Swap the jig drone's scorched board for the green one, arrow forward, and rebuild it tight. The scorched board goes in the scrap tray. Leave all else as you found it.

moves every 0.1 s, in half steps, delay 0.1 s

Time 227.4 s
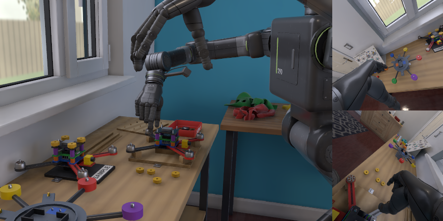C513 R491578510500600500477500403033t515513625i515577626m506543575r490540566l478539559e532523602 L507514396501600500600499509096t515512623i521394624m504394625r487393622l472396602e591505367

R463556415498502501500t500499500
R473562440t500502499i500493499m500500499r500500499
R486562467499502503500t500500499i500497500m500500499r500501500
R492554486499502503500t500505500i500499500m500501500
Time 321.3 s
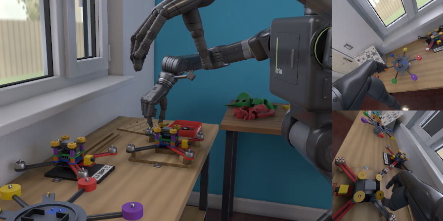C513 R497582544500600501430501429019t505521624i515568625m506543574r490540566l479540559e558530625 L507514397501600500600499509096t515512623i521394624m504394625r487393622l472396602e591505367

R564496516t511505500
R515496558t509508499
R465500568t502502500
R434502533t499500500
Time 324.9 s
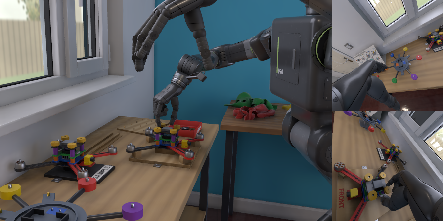C513 R502581549499600500414499449018t516526624i515576627m506543574r490540566l479540559e563529628 L508514396500600501600500509096t515512623i521394624m504394625r487393622l472396602e591505367

R453500469i500494499
R495500430t499500500i500498500e448526461
R538498437
R569498475i499500500
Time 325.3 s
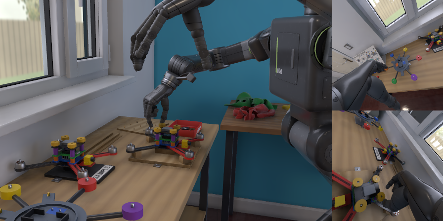C513 R497582543500600501414501450023t504518624i515568626m506543574r490540566l479540559e557531624 L507514397501600500600499509096t515512623i521394624m504394625r487393622l472396602e591505367

R556498526t514509500
R506498572t506505500
R461498566t501501500
R433500531i500492499
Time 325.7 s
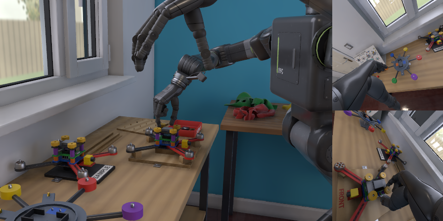C513 R502581549499600500414500449018t517526624i515576627m506543574r490540566l479540559e563528628 L508514396500600501600500509096t515512623i521394624m504394625r487393622l472396602e591505367

R453500469t498499500
R495500427i500499500
R540498436
R570496477t506503500
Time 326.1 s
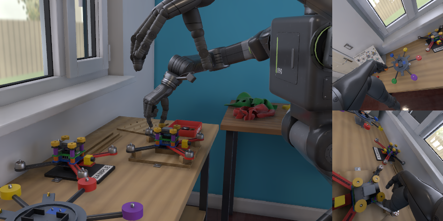C513 R497582543500600501414501450023t503517624i515568626m506543574r490540566l479540559e557532624 L507514397501600500600499509096t515512623i521394624m504394625r487393622l472396602e591505367

R554496527t514509500
R506498572
R461500566t501501500e523470521
R433502528t498500500i499492498
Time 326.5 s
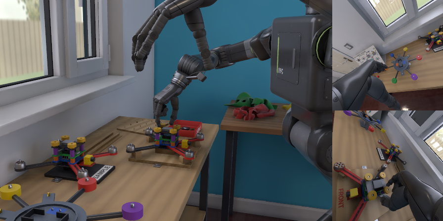C513 R502581549499600500414500449019t517526624i515576627m506543574r490540566l479540559e563529628 L508514396500600501600500509096t515512623i521394624m504394625r487393622l472396602e591505367

R452500467i500494499
R495498427t499500500i500499500
R541498438
R570498477t506502500
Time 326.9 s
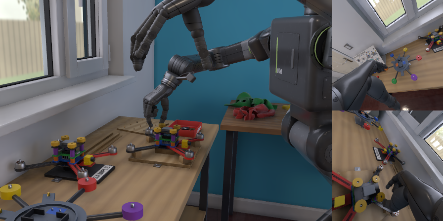C513 R497582543500600501414501450022t502519624i515568626m506543574r490540566l479540559e557531624 L507514397501600500600499509096t515512623i521394624m504394625r487393622l472396602e591505367

R556498526t515508501
R508498571t506505500
R462498563t501501500
R433502528t499500500i499492499
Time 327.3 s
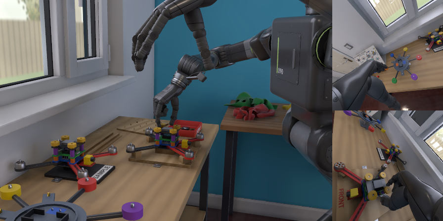C513 R501581550500600501414500449017t517526625i515573626m506543574r490540566l479540559e564527629 L508514396500600501600500509096t515512623i521394624m504394625r487393622l472396602e591505367

R453500469i500494499
R495500430i500498500e446524462
R538498437t499500500
R567496476t506503500
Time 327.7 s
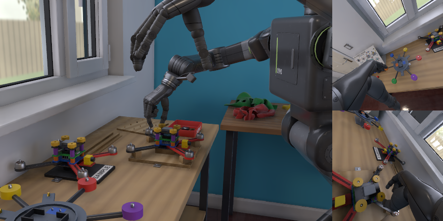C513 R497582543500600501414501450023t504518624i515568626m506543574r490540566l479540559e556531624 L507514397501600500600499509096t515512623i521394624m504394625r487393622l472396602e591505367

R563496506t514509500
R537498516t505505499i500500499
Rt500501500
hold
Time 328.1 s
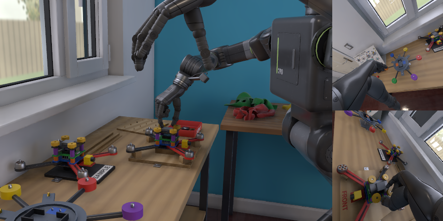C513 R505581544499600500414500450016t516526624i515571626m506544574r490540566l479540559e561530627 L508514397500600500600500509096t515512623i521394624m504394625r487393622l472396602e591505367

hold
R485500538i500496500
R465500568
R442500551
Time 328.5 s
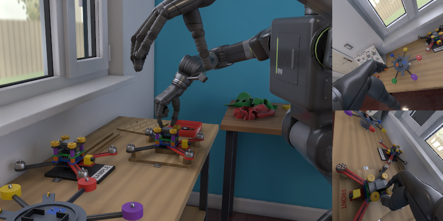C513 R503581547500600499414500448019t515526625i516577627m506544574r490540566l479540559e563528629 L507514396501600501600499509096t515512623i521394624m504394625r487393622l472396602e591505367

R436502509i499488498
R470500448i500497499
R516498427500500500500i500501500
R556498457
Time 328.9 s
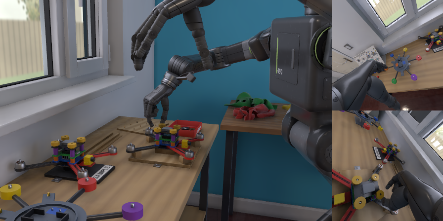C513 R496582545500600501414500450017t505523624i515567625m506543574r490540566l479540559e557531624 L507514397501600500600499509096t515512623i521394624m504394625r487393622l472396602e591505367

R568496494t512503500
R531494519t515507500
R483498523t503502500
R469500515t499500500
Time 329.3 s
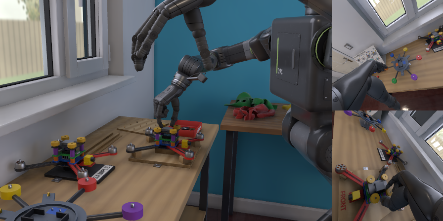C513 R502582545500600500414500449015t517526624i515568625m506544574r490540566l479540559e561530627 L508514396500600500600500509096t515512623i521394624m504394625r487393622l472396602e591505367

R482500508
hold
hold
hold
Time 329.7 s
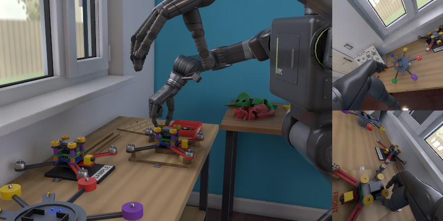C513 R500582546500600500414500449015t515525624i515568625m506544574r490540566l479540559e560530627 L507514397501600500600499509096t515512623i521394624m504394625r487393622l472396602e591505367

hold
hold
R502502499
hold
hold
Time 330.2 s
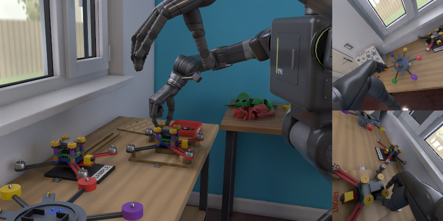C513 R500582546500600500414500449015t515525624i515568625m506544574r490540566l479540559e560530627 L507514397501600500600499509096t515512623i521394624m504394625r487393622l472396602e591505367

hold
Rt500502500i500497500
Rt500505500i500495500
Ri500495500
Rt500504500i500495500
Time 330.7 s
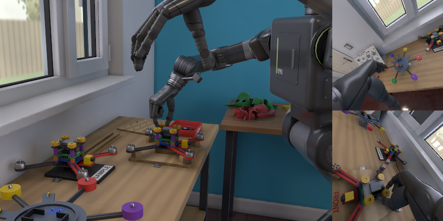C513 R500582545500600500414500449011t516528625i515565626m506543574r490540566l479540559e560530627 L507514397501600500600499509096t515512623i521394624m504394625r487393622l472396602e591505367

Rt500505499i500494499r500500499
Rt501514496i502485495m500500497r500500497l500500498
Rt502523492i504477491
Rt502524491i504476490m500500497r500500497l500500497
R503498501500504500500t501526491i504475490m500500497r500500497
R503498501500518500500m500500497r500500497l501501498
R503498501500534500500t501525491m500500497r500500497l501501498e488506491
